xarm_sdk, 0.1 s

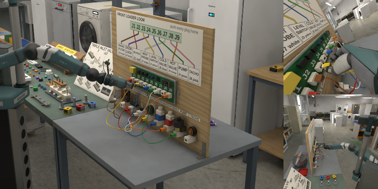R -1 873 256, -62 72 -31, 77 63 -8, 5, tips 15 33 124, 16 60 125, 6 45 62. Base. Camera 2240 1296 995, -93 -16 -33, -17 99 -1
arm.set_servo_cartesian([-0.5, 872.9, 255.9, -166.1, -71.3, 115.9])
arm.set_gripper_position(42)
arm.move_thumb(14.9, 33.0, 123.9)
arm.move_index(15.9, 60.4, 124.9)
arm.move_middle(6.4, 45.1, 62.5)
base.move(0.0, 0.0, 0.0)

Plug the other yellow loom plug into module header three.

arm.set_servo_cartesian([-5.3, 877.5, 255.6, -166.0, -71.3, 115.9])
arm.set_gripper_position(0)
arm.move_thumb(16.2, 48.3, 119.2)
arm.move_index(18.1, 46.3, 119.9)
arm.move_middle(6.4, 45.1, 62.4)
